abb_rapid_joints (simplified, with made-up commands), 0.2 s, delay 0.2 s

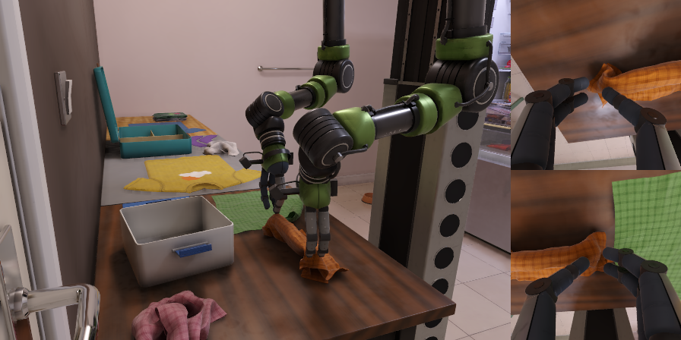R joints -31 -16 99 38 -66 110, 309 -9 84, -1 0 -100, 2 -100 -1, 17, tips 0 -17 145, 12 17 146, -12 17 146. L joints 10 -17 100 34 -103 65, 309 207 82, -3 3 -100, -30 -95 -2, 17, tips 0 17 145, 12 -17 147, -12 -17 146. Torso joints 793. Base. Camera 627 792 425, -31 -91 -28, -95 32 1
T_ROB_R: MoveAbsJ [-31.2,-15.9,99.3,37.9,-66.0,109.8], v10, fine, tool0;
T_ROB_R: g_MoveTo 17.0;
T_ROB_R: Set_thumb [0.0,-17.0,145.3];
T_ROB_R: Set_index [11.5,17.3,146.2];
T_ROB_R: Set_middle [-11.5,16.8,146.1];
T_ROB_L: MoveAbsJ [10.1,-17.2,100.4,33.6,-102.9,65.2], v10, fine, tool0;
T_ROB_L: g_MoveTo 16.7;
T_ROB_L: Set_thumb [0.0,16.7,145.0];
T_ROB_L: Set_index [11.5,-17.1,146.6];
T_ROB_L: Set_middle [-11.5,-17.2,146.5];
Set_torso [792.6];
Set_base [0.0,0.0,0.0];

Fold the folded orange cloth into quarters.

T_ROB_R: MoveAbsJ [-25.8,-5.6,81.4,41.0,-63.4,99.8], v400, fine, tool0;
T_ROB_R: g_MoveTo 14.0;
T_ROB_R: Set_thumb [0.0,-13.6,144.3];
T_ROB_R: Set_index [11.5,17.9,146.3];
T_ROB_R: Set_middle [-11.5,17.3,145.9];
T_ROB_L: MoveAbsJ [8.8,-6.2,82.0,33.7,-95.7,61.7], v400, fine, tool0;
T_ROB_L: g_MoveTo 13.6;
T_ROB_L: Set_thumb [0.0,14.3,144.0];
T_ROB_L: Set_index [11.5,-16.9,146.5];
T_ROB_L: Set_middle [-11.5,-17.4,146.6];
Set_base [-0.1,0.1,0.0];
